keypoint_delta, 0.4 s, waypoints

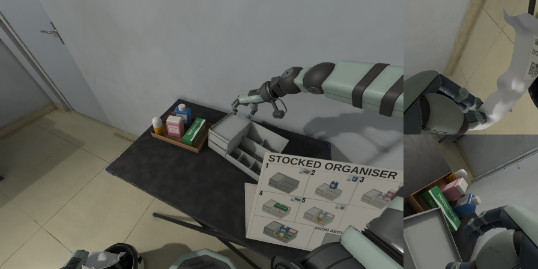R 154 364 455, -1 98 20, -90 -10 42, 40, tips 12 13 105, 20 66 106, 6 65 105, -8 34 55. L -495 821 50, -42 90 -3, -12 -9 -99, 0, tips 12 -34 105, 22 -40 105, 5 -41 106, -8 -36 47. Base. Head -12 46. Camera 1330, 0 73 69, 100 0 0

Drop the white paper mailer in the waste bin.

R501501500504500497496499501t500499500i500501500m500500500r500500500 L504522499495495485493497485t501488495i497506498m500507496r500500500 B500500500 E501500
